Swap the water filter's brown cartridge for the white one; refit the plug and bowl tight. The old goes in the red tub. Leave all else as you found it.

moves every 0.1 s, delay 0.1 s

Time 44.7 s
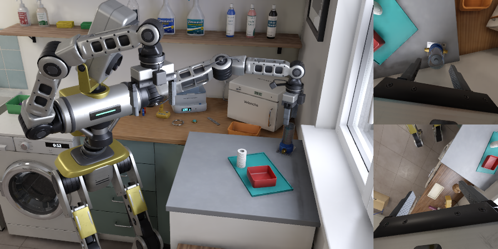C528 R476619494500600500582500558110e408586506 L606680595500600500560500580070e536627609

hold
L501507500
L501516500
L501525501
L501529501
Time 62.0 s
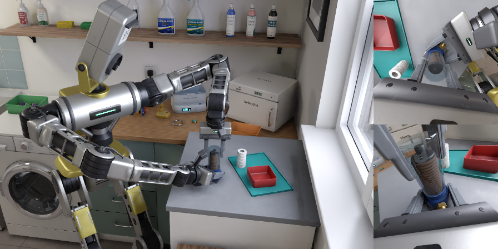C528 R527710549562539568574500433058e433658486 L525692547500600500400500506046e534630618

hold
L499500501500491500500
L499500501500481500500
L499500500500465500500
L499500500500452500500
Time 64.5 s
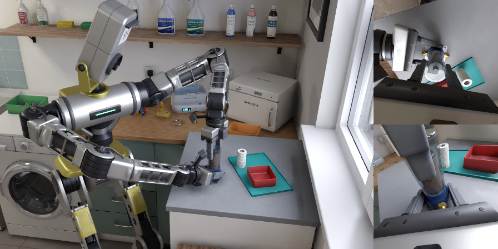C528 R527710549562539568574500433058e433658486 L525692547501600500551500586046e531623618

L500500500500444501500
L500499500500444500500
L500499500500444500500
L500499500500444500500e498495500
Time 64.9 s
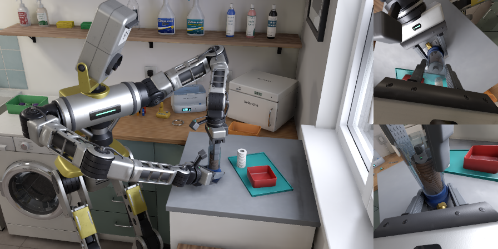C528 R527710549562539568574500433058e433658485 L525692547500600500463500593046e530620617

L500498500500444500500
L500498500500446500500
L499497500500458500500
L499496500500473500500
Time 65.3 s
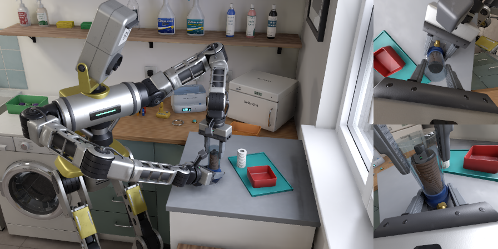C528 R527710549562539568574500433058e433658485 L525692547500600500413500548046e530618617

L500496500500487500500
L500499501500495500500
hold
hold
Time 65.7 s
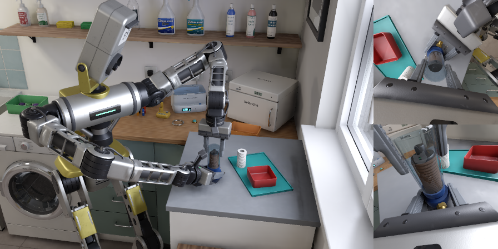C528 R527710549562539568574500433058e433659485 L525691548500600500405500532046e529616617

L500492500500505500500
L500481500500508500500
L500466499500506500500
L500455500e493491505
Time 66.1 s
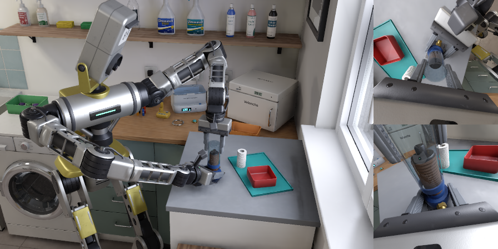C528 R527710549562539568574500433058e433658485 L525686548500600500408500539046e528616618

L500450500
L501452502
L502465508
L503480518
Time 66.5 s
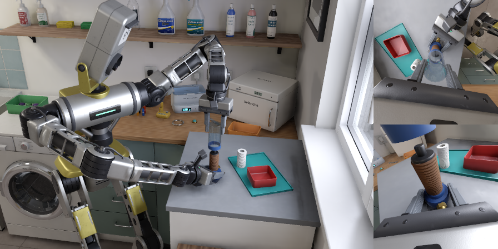C528 R527710549562539568574500433058e433659485 L525665548500600500408500539046e525611620

L507498533
L509510541
L506513532e508553523
L503509517
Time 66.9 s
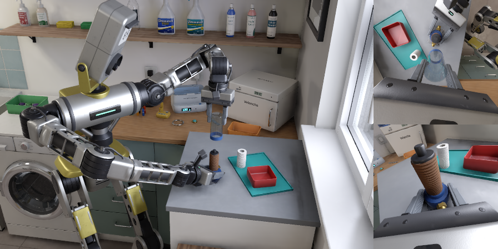C528 R527710549562539568574500433058e433659485 L528665562500600499408500539046e525623631

L502506509
L501505508
L501505509
L501505506501501500500e501513503
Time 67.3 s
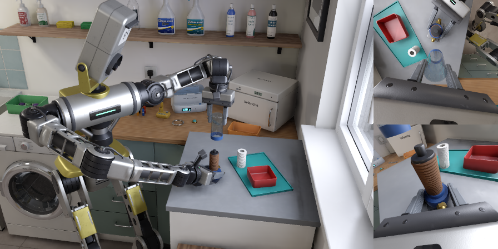C528 R527710549562539568574500433058e433658485 L529668566500600500408500539046e527636634

L500504503501503500500e491482508
L501504506501501500500e479459517
L503505512499498500500e474464520
L503505513e479480517
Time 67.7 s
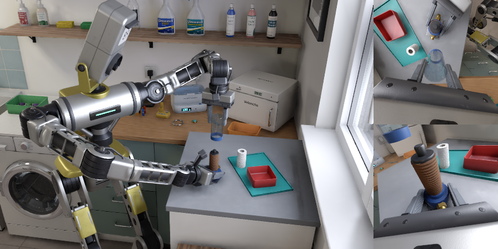C528 R527710549562539568574500433058e433659486 L529670569500600501409500541046e524631637

L502506510e486490511
L502516510500499500500e486490510
L503529512e485489510
L502541510
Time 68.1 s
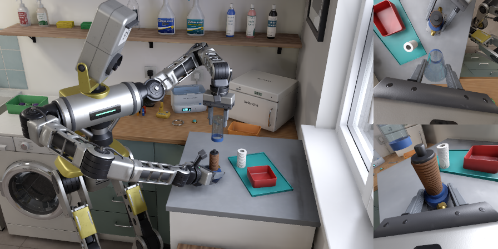C528 R527710549562539568574500433058e433659485 L530675574500600500408500539046e516625643

L501549504
L500546500
L499536500
L500524500
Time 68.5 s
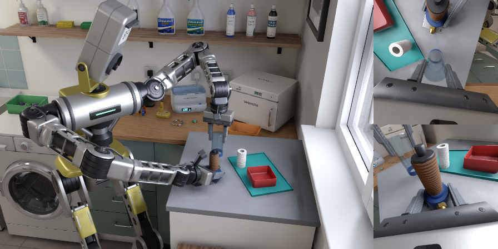C528 R527710549562539568574500433058e433659485 L531694575500600500408500539046e515624644

L500514500
L500507500
hold
hold
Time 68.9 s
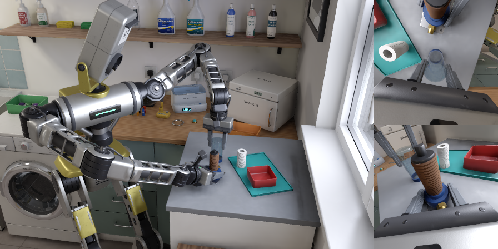C528 R527710549562539568574500433058e433659486 L531700575500600500408500539046e517625643

L500500500
hold
hold
hold
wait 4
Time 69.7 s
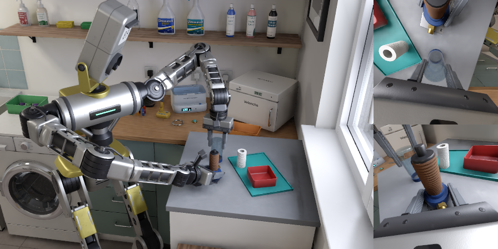C528 R527710549562539568574500433058e433659486 L531700575500600500408500539046e516625643

L500500500500500500517
hold
hold
L500494500
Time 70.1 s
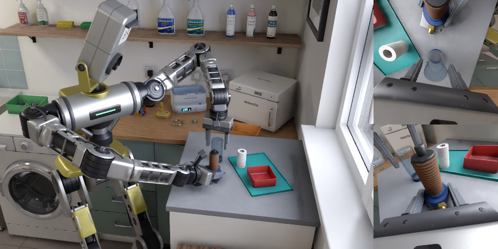C528 R527710549562539568574500433058e433658486 L531700575500600500408500539063e516625643

L501486499
L501474499
L500463499
L498462490
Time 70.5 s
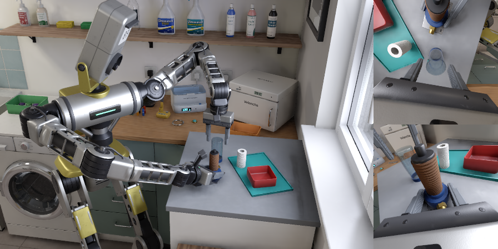C528 R527710549562539568574500433058e433659486 L531689575500600500408500539063e515623645

L496469478
L496481475
L497492480
L497498484e520525481
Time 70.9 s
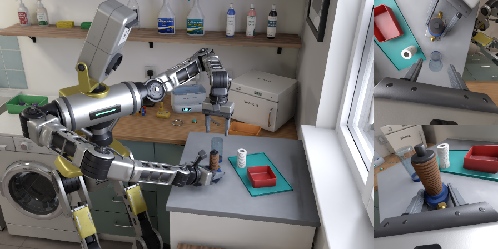C528 R527710549562539568574500433058e433659486 L529680566500600500408500539063e524633638

L498499486e513510484
L498499486
L497498485
L497498484500500500470
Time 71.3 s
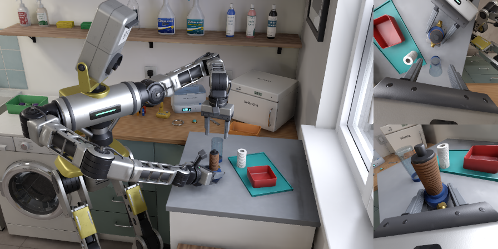C528 R527710549562539568574500433058e433659485 L528679561500600500408500539063e527633634

L496500477
L495502466
L494510469
L496520482
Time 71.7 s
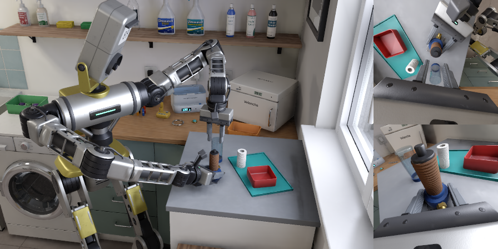C528 R527710549562538568574500433058e433659486 L526680550500600501408500539033e526616623

L499521494
L500516499
L500509500
hold
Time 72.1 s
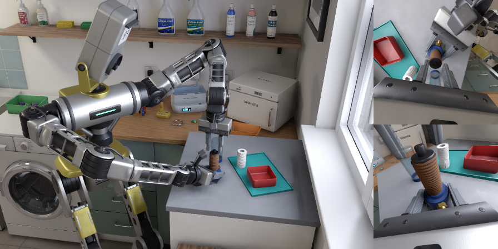C528 R527710549562539568574500433058e433659485 L525687547500600501408500539033e528613617

hold
L500500500499500500467
hold
hold
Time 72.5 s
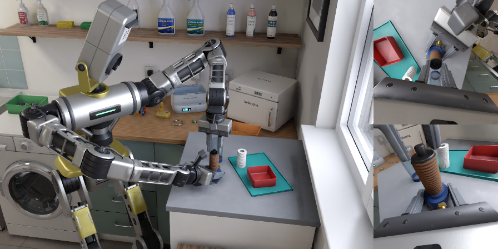C528 R527710549562539568574500433058e433659486 L525688547500600500408500539011e528614617

hold
hold
hold
R500502500 L501496500
R500503500 L501492500
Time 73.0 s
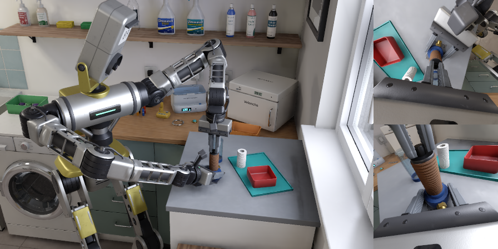C528 R527710549562539568574500433058e433659486 L525688547500600500408500539011e528614617

R500504500 L501487500
L500486500
R500502500 L500485499
R500501500 L500488500
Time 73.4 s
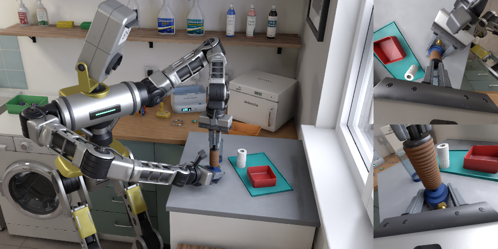C528 R527710549562539568574500433058e433659486 L525683547500600499408500539011e527613618

L500493500
L500497500
hold
hold
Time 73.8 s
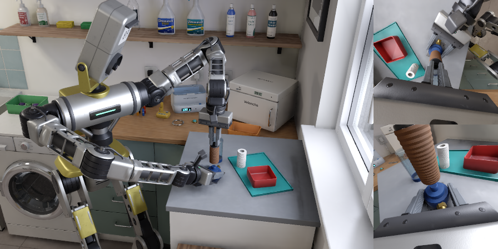C528 R527710549562539568574500433058e433659485 L525680547500600500408500539011e526612619

R500501500500500500516
hold
hold
hold
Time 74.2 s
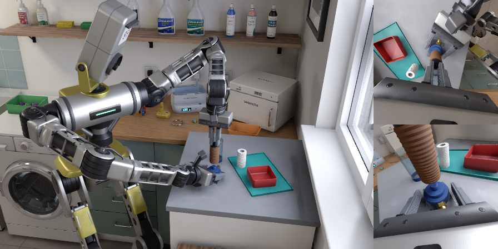C528 R527711549562538568574500433074e433659486 L525680547500600500408500539011e526612619

R501498500
R501491501
R501482501
R502471502503500497500
R503465503508500493500
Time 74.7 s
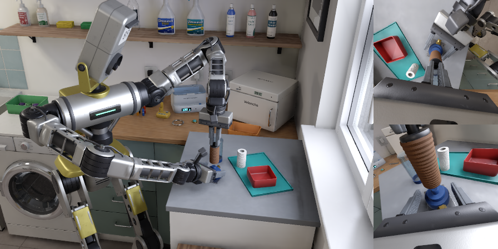C528 R527705550562538568574500433074e433655484 L525680547500600500408500539011e526612619

R502469502510500492500
R501479501509500492500
R501490501506500495500
R500497501
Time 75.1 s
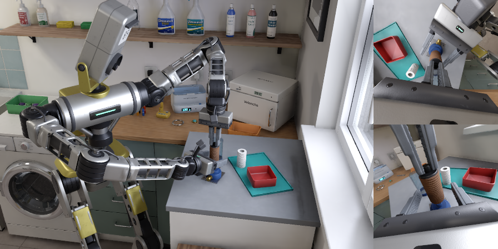C528 R528695551566524572574500433074e430660482 L525680547500600500408500539011e526612619

R500499500500500499500
R500500500500500499460
R500501500500500500460
R500500500500500500460
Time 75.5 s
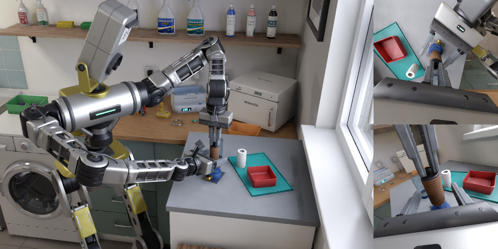C528 R528694551566520572574500433065e429662482 L525680547500600500408500539011e526612619

R500500500500500500487
hold
hold
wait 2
R500502500 L500496500
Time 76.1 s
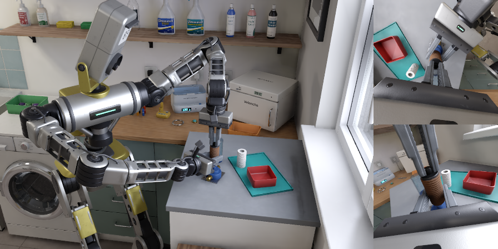C528 R528694551566521572574500433033e429662482 L525680547500600500408500539011e526612619

R500504500 L500492500
R500506499 L500488500
R500506499 L500484500
R500500500 L500484500
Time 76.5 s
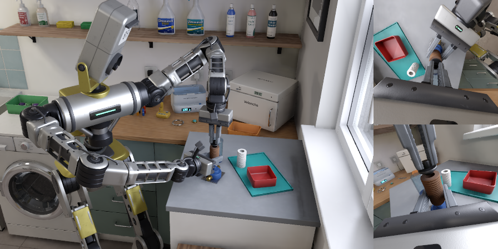C528 R528695551566520572574500433033e429663482 L525677547500600499408500539011e526612619

R500495500 L500488500
R500496500 L500493500
hold
hold
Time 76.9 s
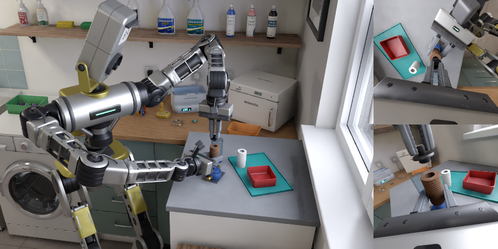C528 R528694551566521572574500433033e429662482 L525672547500600500408500539011e525610619

hold
L501494498
L503490495
L508495485
L514505475
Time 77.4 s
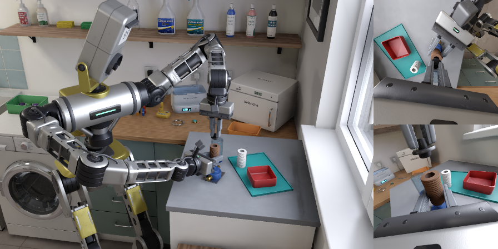C528 R528694551566521572574500433033e429662482 L526670546500600499408500539011e524609619

L518517468
L520524464
L521528463
L521529462
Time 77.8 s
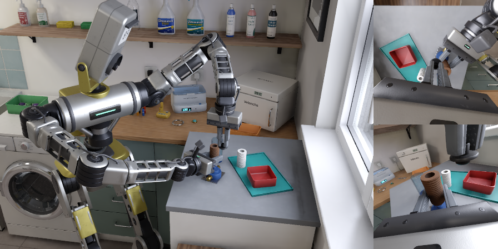C528 R528694551566521572574500433033e429662482 L534677532500600500408500539011e527605599

L521529462
L521529463
L520532464
L518535468
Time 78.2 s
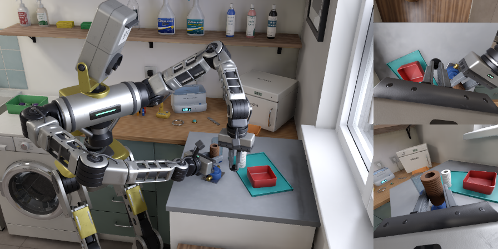C528 R528694551566521572574500433033e429662482 L541688518500600500408500539011e529609585

L513538477
L508539486
L504533494
L502525499
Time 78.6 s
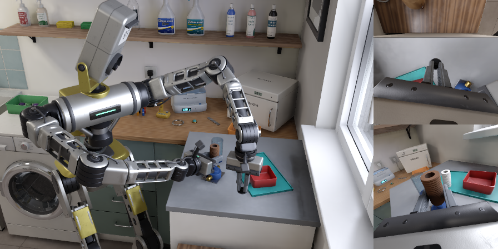C528 R528694551566521572574500433033e429662482 L547704508500600500408500539011e530619571

L501517501
L500511500
L500505500
hold
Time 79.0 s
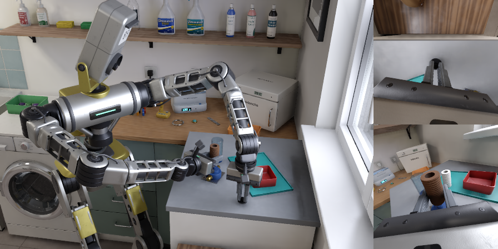C528 R528694551566521572574500433033e429662482 L547712507500600500408500539011e531622569

hold
L500502501501500500517
hold
hold
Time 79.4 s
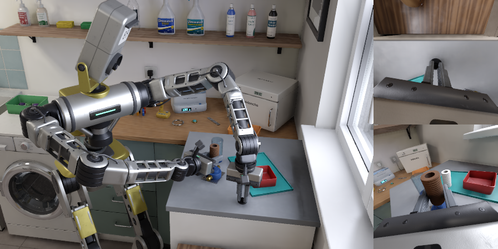C528 R528694551566521572574500433033e429662482 L547713507500600500408500539028e531623568

hold
L500494499
L500487499
L500474499
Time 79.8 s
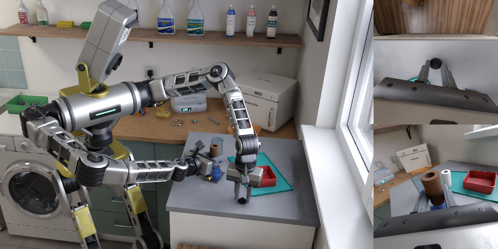C528 R528694551566521572574500433033e429662482 L547711507500600500408500539028e531622568

L499462501
L500451500
L500447500
L499449501e498489513
